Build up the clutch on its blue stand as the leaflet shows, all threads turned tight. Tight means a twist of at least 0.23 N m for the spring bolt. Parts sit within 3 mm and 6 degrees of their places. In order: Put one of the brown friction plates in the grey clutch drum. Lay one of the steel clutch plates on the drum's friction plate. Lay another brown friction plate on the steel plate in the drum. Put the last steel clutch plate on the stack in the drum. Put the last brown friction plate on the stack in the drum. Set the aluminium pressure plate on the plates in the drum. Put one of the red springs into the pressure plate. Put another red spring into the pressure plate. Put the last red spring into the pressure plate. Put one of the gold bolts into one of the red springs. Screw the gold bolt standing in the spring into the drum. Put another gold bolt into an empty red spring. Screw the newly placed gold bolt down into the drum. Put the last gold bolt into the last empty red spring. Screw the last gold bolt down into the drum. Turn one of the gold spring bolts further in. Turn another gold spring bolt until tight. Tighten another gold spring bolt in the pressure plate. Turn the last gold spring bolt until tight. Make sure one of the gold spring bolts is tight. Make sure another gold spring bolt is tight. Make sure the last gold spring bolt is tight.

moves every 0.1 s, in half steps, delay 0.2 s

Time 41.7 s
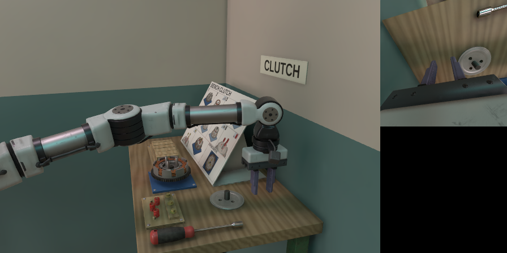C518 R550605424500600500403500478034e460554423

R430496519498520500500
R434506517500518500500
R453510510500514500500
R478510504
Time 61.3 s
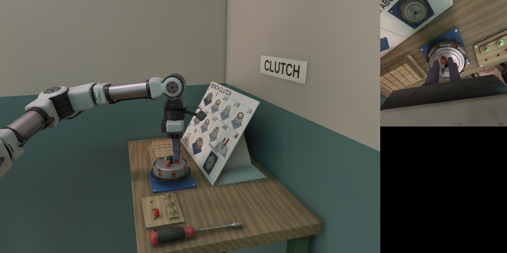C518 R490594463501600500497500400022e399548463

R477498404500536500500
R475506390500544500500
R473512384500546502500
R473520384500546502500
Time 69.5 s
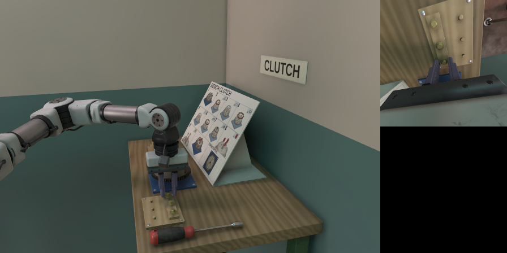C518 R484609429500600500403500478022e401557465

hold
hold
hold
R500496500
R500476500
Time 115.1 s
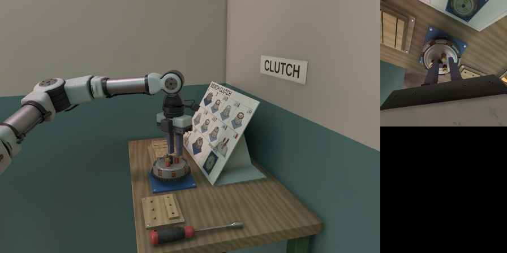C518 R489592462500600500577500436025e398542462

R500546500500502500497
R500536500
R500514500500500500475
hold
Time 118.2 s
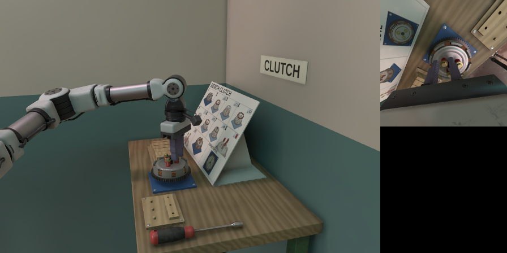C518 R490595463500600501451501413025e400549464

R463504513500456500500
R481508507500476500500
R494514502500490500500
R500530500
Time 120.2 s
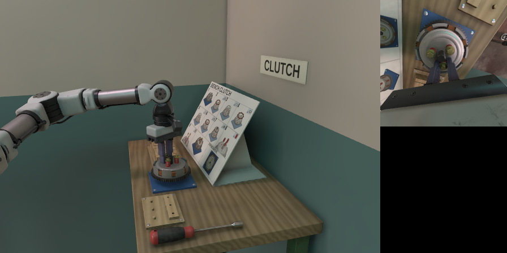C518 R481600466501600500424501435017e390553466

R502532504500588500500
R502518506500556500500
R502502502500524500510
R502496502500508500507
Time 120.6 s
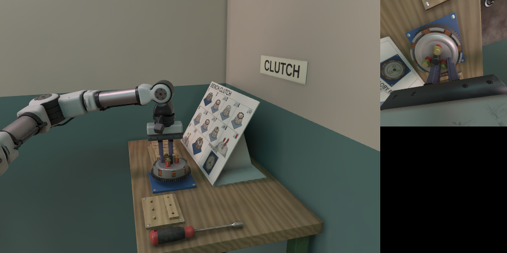C518 R481600466501600500400501493017e391554466

hold
hold
hold
R500498500
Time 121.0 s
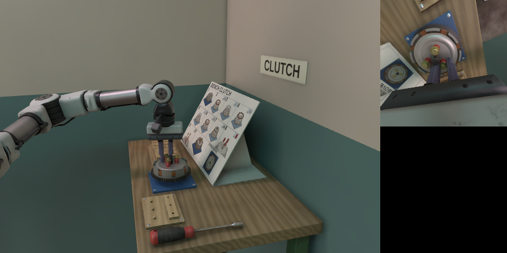C518 R481600466500600500400500498023e391554466

hold
hold
hold
R498502500500458500500
R496502500500418500500
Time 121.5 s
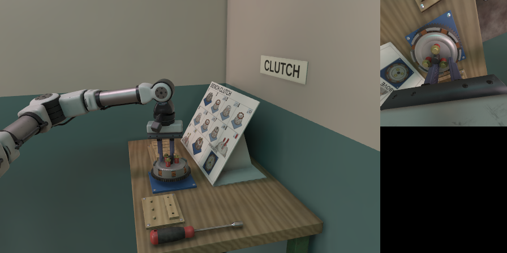C518 R481599466501600500400501499024e391554466

R496500500500400500500
R498500498500400500500e496494500
R498502498500400500500
R498502498500400500497
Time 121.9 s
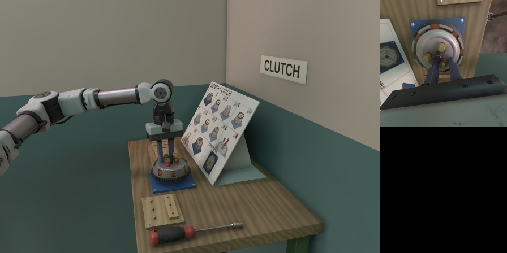C518 R480599466500600501411501454024e390552466

R498500498500398500500
R498500498500406500500
R500500498500440500500
R500500500500476500476
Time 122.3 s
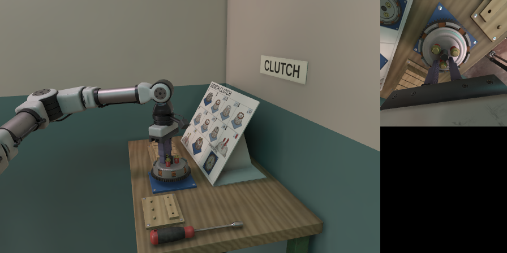C518 R480599466500600501465501406024e389550465

hold
hold
hold
R500504500500502500500
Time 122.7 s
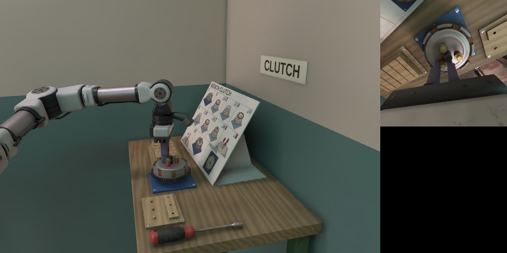C518 R480599466500600500491501400017e389549465

R500514500500508500500
R500528500500522500500
R500534500500550500500
R500534502500580502500
R502536502500598502500
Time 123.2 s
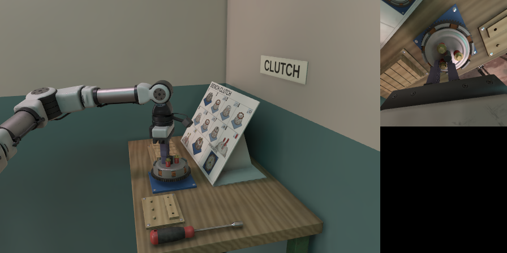C518 R480600466501600501485501401017e389549465

R502536502500604500500
R502536502500606500500
R502536502500604500500
R502536502500600500500
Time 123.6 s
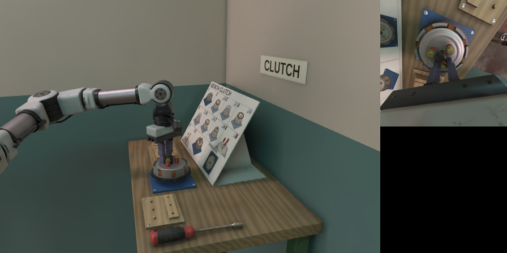C518 R481600466501600500424501435017e390552466

R500534504500588500500
R500518504500556502500
R500502504500526500510
R500498502500508500507
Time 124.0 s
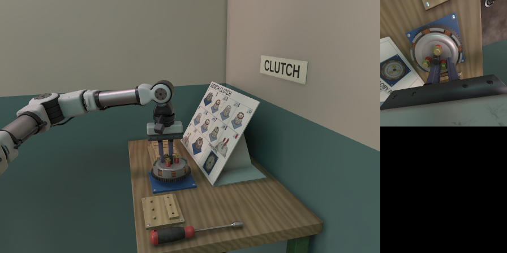C518 R481600466501600500400501492017e391554466

R500496502
hold
hold
hold
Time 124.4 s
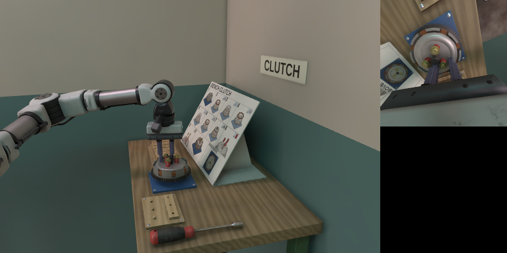C518 R481599466501600501400501498025e390554466

R500500500
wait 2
R500500500500460500500
R498500500500418500500
R498500500500400500500
R498502498500400500500
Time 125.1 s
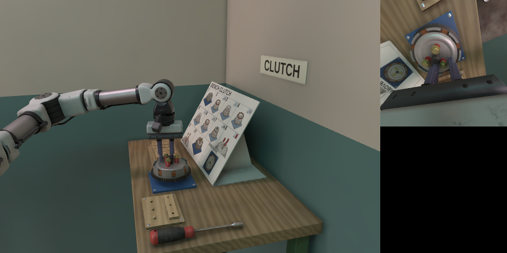C518 R481599466500600501401501488024e390553466

R498502498500400500500
R498500498500400500497
R498500498500398500500e496490498
R498500498500406500476
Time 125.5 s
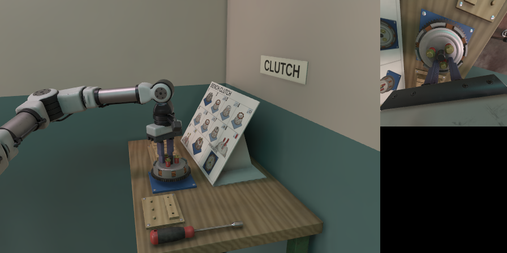C518 R480599466500600501433501425024e390550465

R500500500500440500500
R500500500500476500500
hold
R500502500500502498500
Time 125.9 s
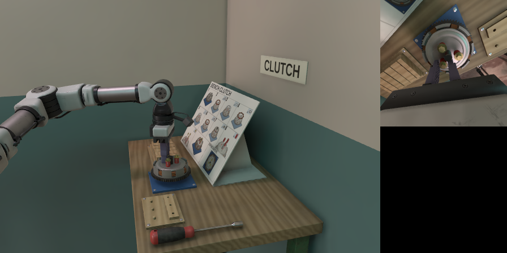C518 R480599466500600500486501401021e389548465

R500514500500508500500
R500526500500520500500
R500534502500550500500
R500534502498580502500
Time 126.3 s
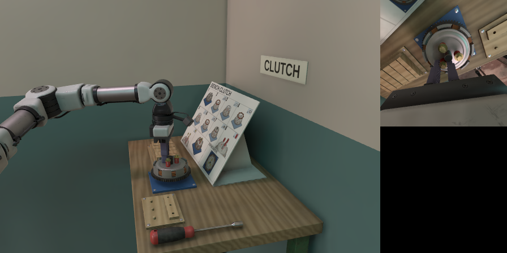C518 R480599466501600501489501401017e389548465

R502534502500598500500
R502536502500604500500
R502536502500606500500
R502536502500606500500
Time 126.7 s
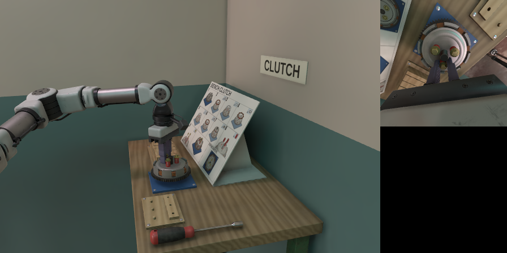C518 R480600466501600500445501417017e390550465

R502536502500600500500
R502532504500588500500
R500516504500556502500
R500502504500526502510
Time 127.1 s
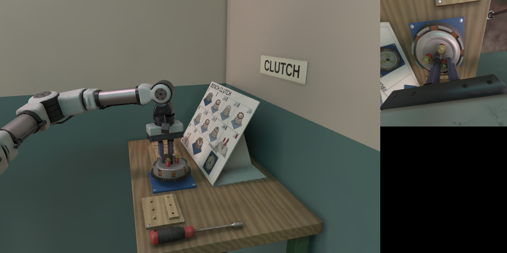C518 R481600466501600501406501466017e390553466

R500496502500508500507
R500494502
hold
hold
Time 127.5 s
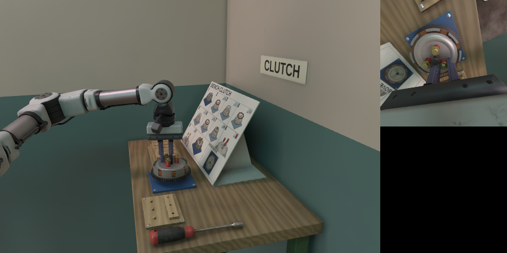C518 R481600466500600501400500498025e390553466

hold
hold
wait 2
R500502500500460500500
R500502500500418500500
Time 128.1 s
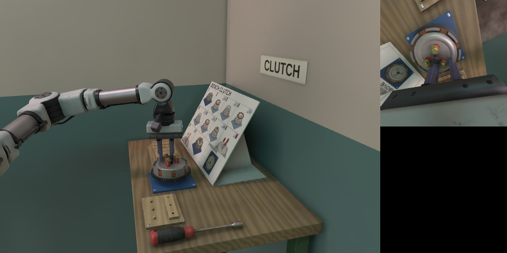C518 R481599466500600500400500499024e390553466

R498500500500400500500
R498500500500400500500
R498500498500400500500
R498500498500398500497
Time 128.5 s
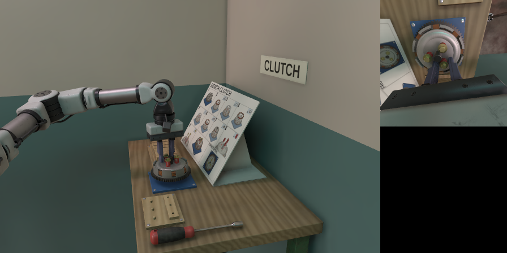C518 R481599466500600500407500462024e390551465

R498500498500398500500
R498502498500406500500e498490498
R498500498500440500500
R500500500500478500476
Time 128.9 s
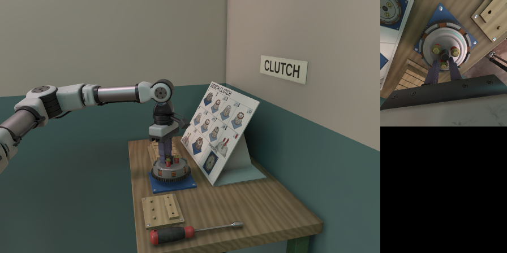C518 R480599466500600500465500406024e389547465

hold
R500500500500500500500
hold
R500502500500502500500
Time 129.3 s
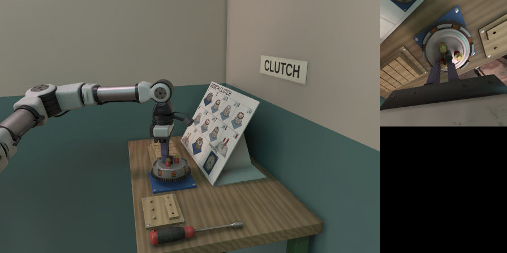C518 R480599466500600500491500400017e389547465

R500514500500508500500
R500526500500520500500
R502534502500550500500
R502534502500580500500
R502534502500598500500
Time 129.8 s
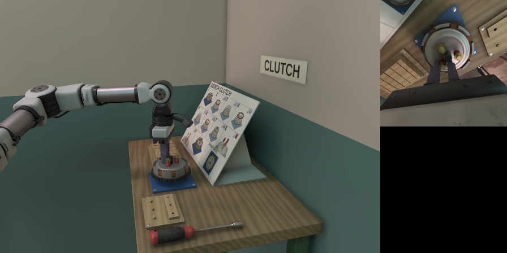C518 R480600466501600500481500402017e389548465

R500536504500604502500
R502534504500606500500
R502534504500604500500
R502534504500600500500
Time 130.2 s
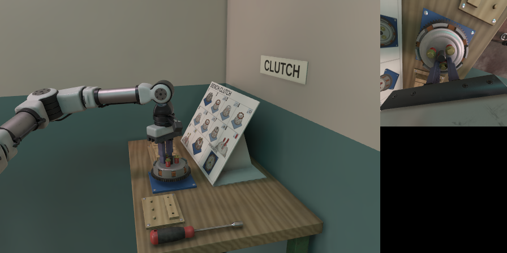C518 R481600466501600500424501435017e390550465

R502532506500588500500
R502516506500556502500
R502500504500524500510
R502496502500508500508
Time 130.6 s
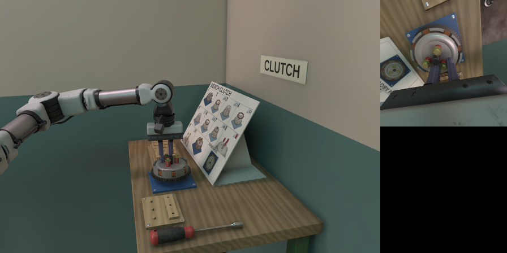C518 R481600466501600500400501493017e391553466

R502494502
hold
hold
hold
hold
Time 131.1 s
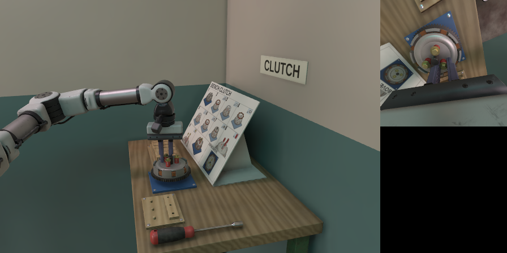C518 R481600466500600500400500499017e391553466

hold
hold
hold
R498474500
R500450500500494500500
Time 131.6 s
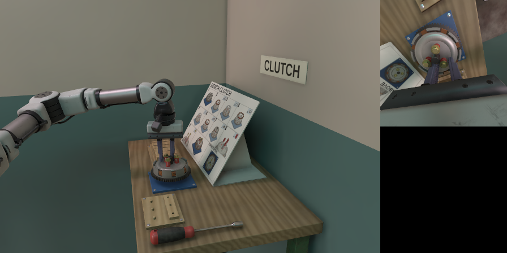C518 R481599466500600500400500499025e391552466

R504458498500460500500
R510484497500422500500
R512498497500400500500
R512500497500394500500
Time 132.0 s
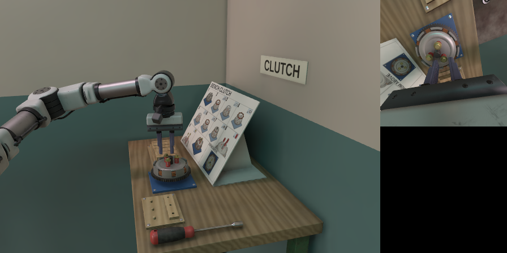C518 R481592466501600500401501488025e391548465

R512498495500392500500
R514500495500392500500
R514500495500392500500
R512500497500392500500
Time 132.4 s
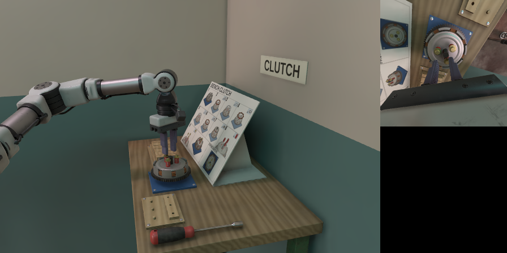C518 R484591465501600500436501423025e393544464

R512500497500392500500
R512502495500392500500
R514502495500394500500
R512502495500398500500
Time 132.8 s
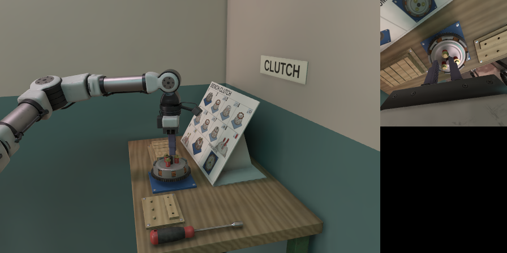C518 R487591465500600500509500400025e396540462

R510502497500416500500e510490495
R506502498500436500500e506510502
R504506500500464500500
R502512500e501524508
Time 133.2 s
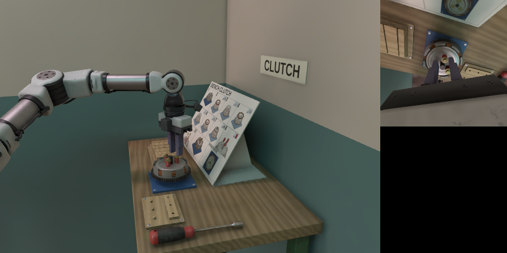C518 R489592464500600500572500430025e398536460

R500530498
R500546498500502500497
R500534500
R500512500500500500475
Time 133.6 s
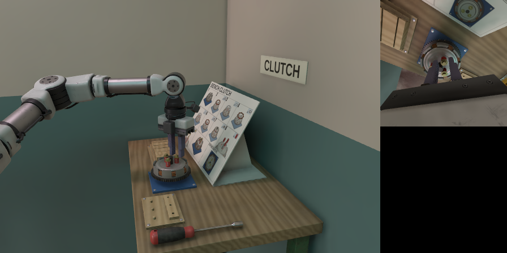C518 R490595463501600500582500442025e399541462

hold
hold
hold
R500502500
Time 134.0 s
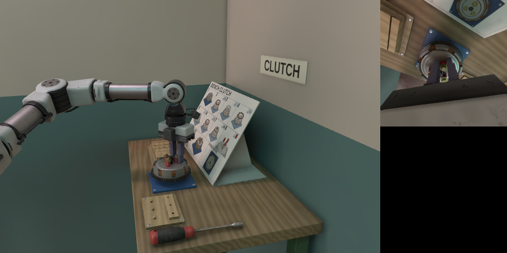C518 R490599463501600500582500442017e399543462

R500514500500508500500
R500526500500520500500
R500534500500550500500
R500534500500580500500
R500536498500598502500
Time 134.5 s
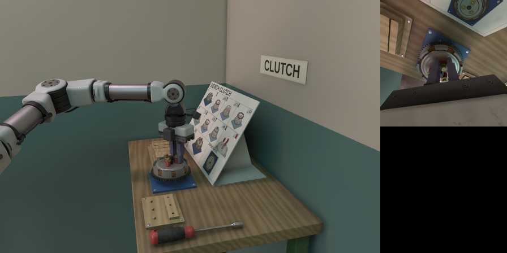C518 R490600463501600500578500437017e399543462

R502536498500602500500
R502536498500604500500
R502536498500604500500
R500536498500600500500
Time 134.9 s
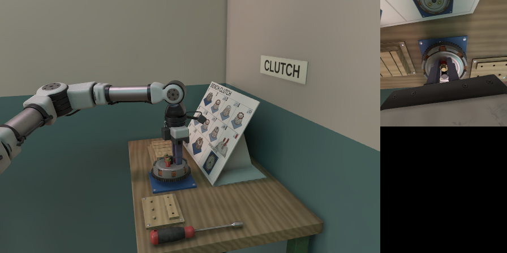C518 R490600463501600501527500404017e399546463

R500532498500590500500
R500518500500558500500
R500502500500526500510
R498496500500506500507
